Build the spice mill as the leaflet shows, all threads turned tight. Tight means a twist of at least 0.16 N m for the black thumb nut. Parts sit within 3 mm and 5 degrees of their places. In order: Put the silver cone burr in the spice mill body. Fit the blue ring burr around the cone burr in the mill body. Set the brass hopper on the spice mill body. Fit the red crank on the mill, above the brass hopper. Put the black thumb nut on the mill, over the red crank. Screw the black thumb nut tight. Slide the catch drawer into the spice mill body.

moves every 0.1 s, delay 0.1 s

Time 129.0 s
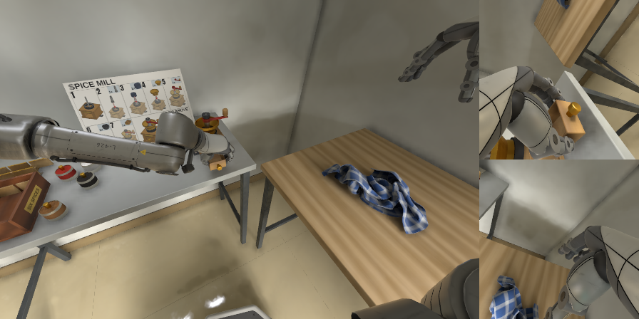C543 R606534346500600499482500598104t509490633i525612635m507613635r489613631e646516250 L484609366483591537409499459054t513484634i526414635m507414635r489453560e389541308

L501510509t502463490
L498505506t502463490
L497502503t502461489i498519496m500520494
L498500501t502461489i498520496
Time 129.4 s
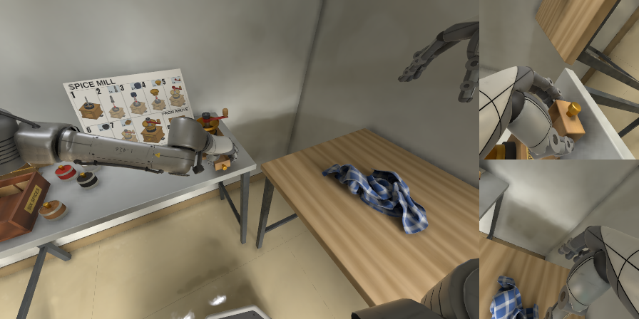C543 R606534346500600499482500598104t509490633i525612635m507613635r489613631e647516250 L485612369483591537409500458054t513484634i526414635m507414635r489453560e391544309

Lt502461489
Lt502461489
Lt502461489
Lt502461489
L499499499500499500500t502461490i498519497
Lt502462490
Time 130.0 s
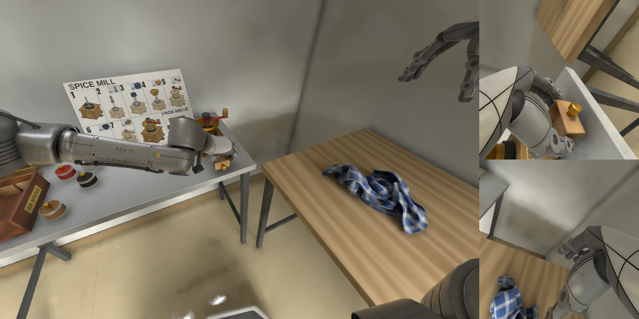C543 R606534346500600499482500598104t509490633i525612635m507613635r489613631e647516250 L484612370483591537409500458053t513484634i526415635m507414635r489453560e391544309

L501499500500497500500t502462490
L502498501500495500500t502462490m499520495
L502497501500493500500t503462490
L501497501500492500500t503463490
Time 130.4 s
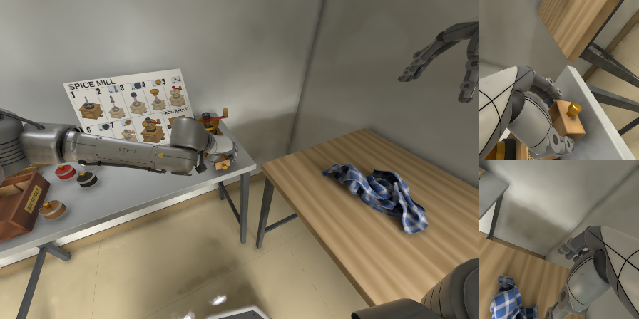C543 R606534346500600499482500598104t509490633i525612635m507613635r489613631e647516250 L485612371480592535413500451054t513484634i527415635m507414636r489453560e392545310

L500498502500494500500t503463490
L499500503t503463490m499519495
L498501503t503463491i498518497
L498502502t503463490
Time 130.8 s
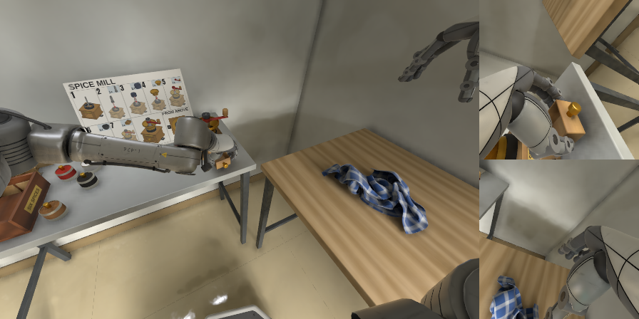C543 R606534346500600499482500598104t509490633i525612635m507613635r489613631e647516250 L485612372479592534415500447054t513484634i527414635m507414636r489453560e393546311

L498500502500500500500t503463490
L499499502t503463491
L500499502500501500500t503462490i498519497
L499499501500502500500t503462490m499520495
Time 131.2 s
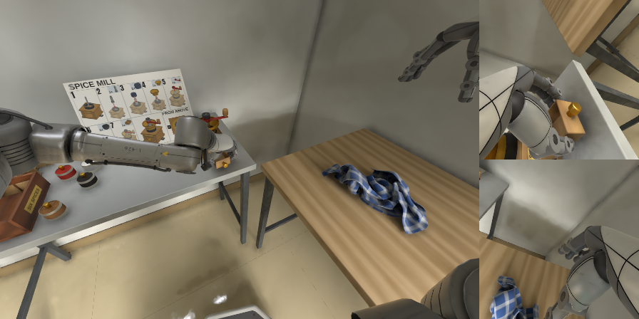C543 R606534346500600500482500598104t509490633i525612635m507613635r489613631e647516250 L485613373479592534415499448054t513484634i527414635m507414636r489453560e394546311

L497499500500504500500t503462490
L495499499500506500500t503463490
L495499499500506500500t503463490
L495499499500505499500t503463490
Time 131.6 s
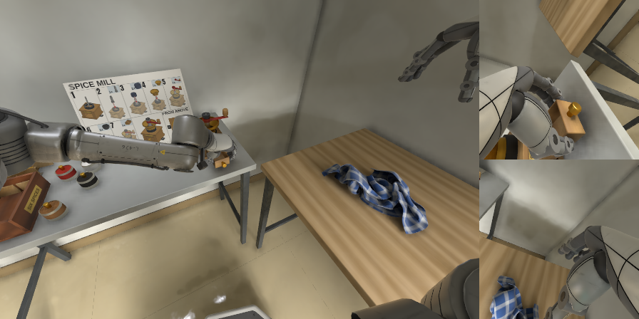C543 R606534346500600500482500598104t509490633i525612635m507613635r489613631e647516250 L484613374481592535411499454054t513484634i527415635m507414636r489453560e392545310

L497499499500503499500t503463490
Lt503463491
Lt503463491
Lt503463491m499519495
Lt503463491i498518497
L499499500t503463491
L497499502t504463490
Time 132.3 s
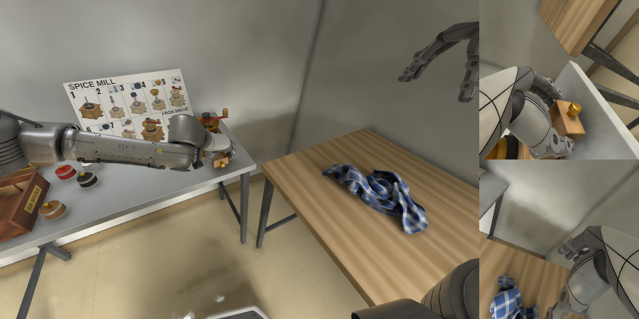C543 R606534346500600499482500598104t509490633i525612635m507613635r489613631e647516250 L483613374483592536410500456054t513484634i527415635m507414636r489453560e391545309

L495499506t504463490
L493499510t504462490
L492499513t504460489i497520496m499520494e504494502
L492499513t504460489m499521494
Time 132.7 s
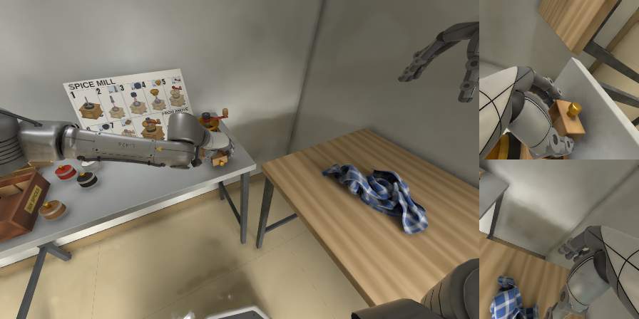C543 R606534346500600500482500598104t509490633i525612635m507613635r489613631e647516250 L481613378483592536410500456054t513484634i526415635m507414636r489453560e391543309

L494498511t504460489
L496498507t503469493i499515498m499516496
Lt501489499i500505500m500505499
L499499500t500501500i500499500m501500500
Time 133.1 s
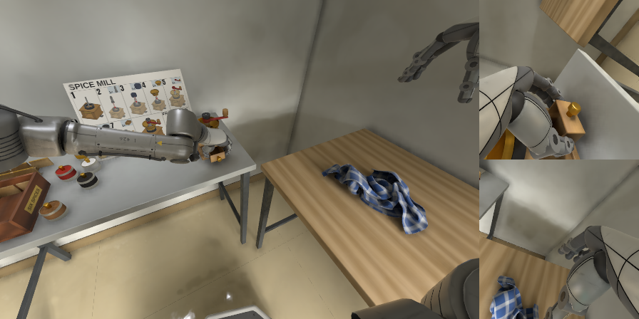C543 R606535346500600499482500598104t509490633i525612635m507613635r489613631e647516250 L479613382483592536410500456054t513485634i526414636m507414636r489453560e392542309

Lm500499500
Li500499500
Lt500499500i500499500m500499500
Lt500502500i500497500m500497500
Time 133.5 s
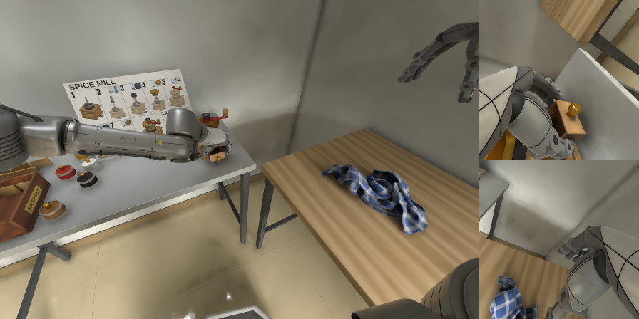C543 R606535346500600499482500598104t509490633i525612635m507613635r489613631e647516250 L479613382483592536410500456059t512487634i526412636m507412636r489453560e392542309

Lt499507500i500494500m500493500r500501503
Li500494500r500503506
Lt500503500m500497500r500503507
L500499497t500499500i499500500m500501500r500502507
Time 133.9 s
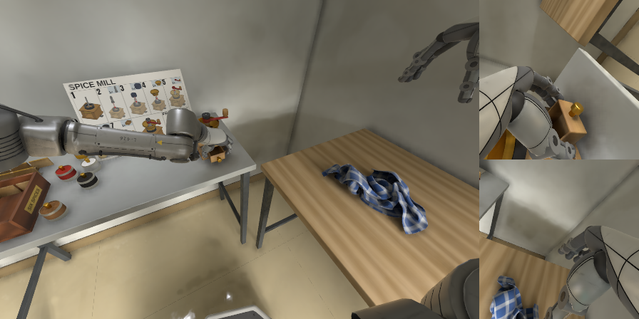C543 R606535346500600499482500598104t509490633i525612635m507613635r489613631e647516250 L479613382483592536410500456071t511493634i526406636m507406636r489456567e392542309

L502500492
L505501486r500500503
L509502477t500499500i500501500
L510503471
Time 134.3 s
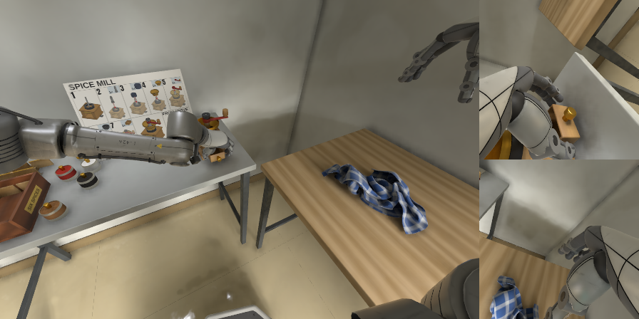C543 R606535346500600499482500598104t509490633i525612635m507613635r489613631e647516250 L482613375483592536410500456068t512491634i525407636m507407636r489457571e391544309

L502504469
L492503472
L483502480
L479501491e486496489
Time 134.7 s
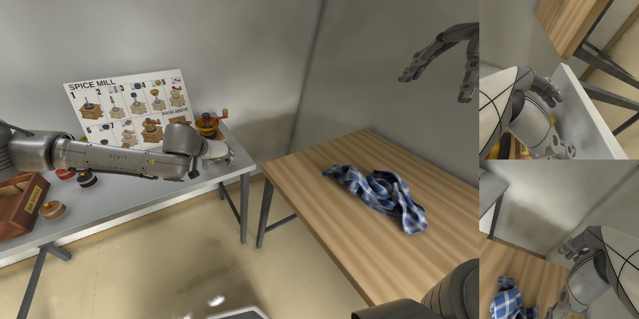C543 R606535346500600499482500598104t509490633i525612635m507613635r489613631e647516250 L479615365483592536410500456068t512491634i525407636m507407636r489457571e385547305

L481500504
L486499514
L490498518
L491498518
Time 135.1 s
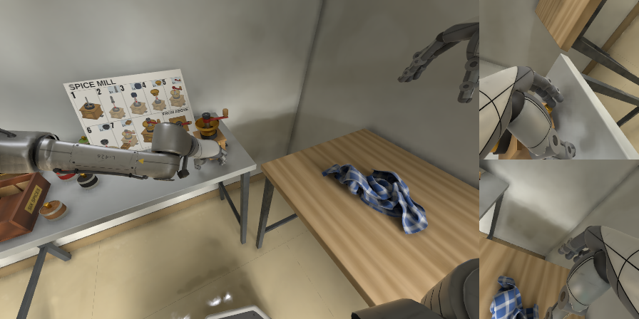C543 R606535346500600499482500598104t509490633i525612635m507613635r489613631e647516250 L473615371483592536410500456068t512491634i525407636m507407636r489457571e383545303

L492499514
L494499509
L496499505
L497499503
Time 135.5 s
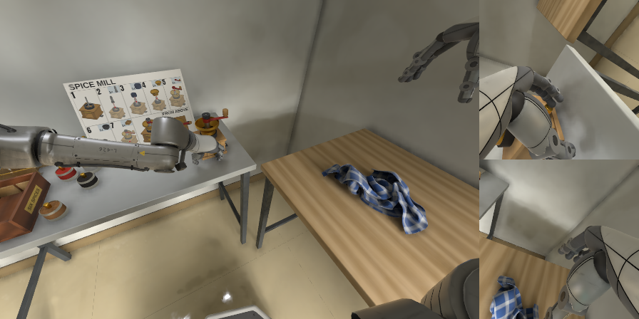C543 R606535346500600499482500598104t509490633i525612635m507613635r489613631e647516250 L471615375483592536410500456068t512491634i525407636m507407636r489457571e383544304

L499499501
L499499500
Lm499500499
hold
Lm499501499
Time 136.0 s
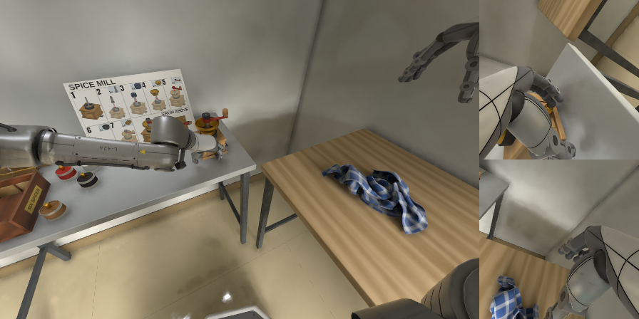C543 R606535346500600499482500598104t509490633i525612635m507613635r489613631e647516250 L471615375483592536410500457068t512491634i525407636m507407635r489457571e383543304

hold
L500499498
L501498496
L501495492
L501490487m500500501
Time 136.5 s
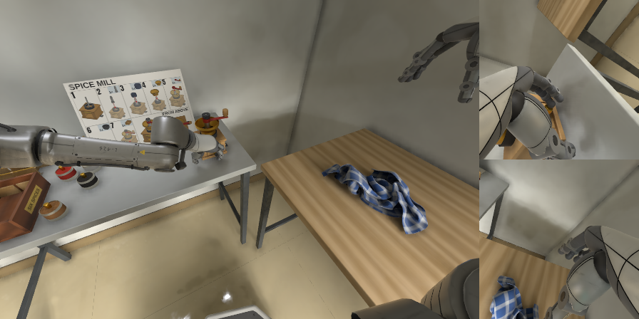C543 R606535346500600499482500598104t509490633i525612635m507613635r489613631e647516250 L471614373483592536410500456067t512491634i525407636m506408635r489457571e383543303

L499483483
L495476479
L489470477
L480468477e483468478
